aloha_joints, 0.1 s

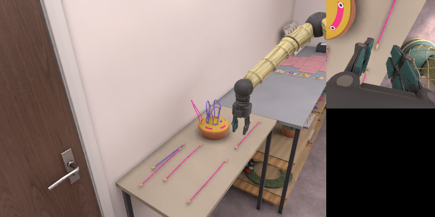R joints 102 44 55 113 86 65 154, 663 -196 121, 1 -5 -100, -100 -6 -1, 40. Torso joints 744. Base. Camera 282 865 847, 56 -68 -48, -79 -61 -8
[1.785, 0.765, 0.962, 1.974, 1.503, 1.133, 2.694, 0.36, 0.744, 0.000, 0.000, 0.000]

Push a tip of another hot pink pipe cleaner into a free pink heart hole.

[1.734, 0.761, 0.948, 1.946, 1.479, 1.081, 2.765, 0.36, 0.744, 0.000, 0.000, 0.000]
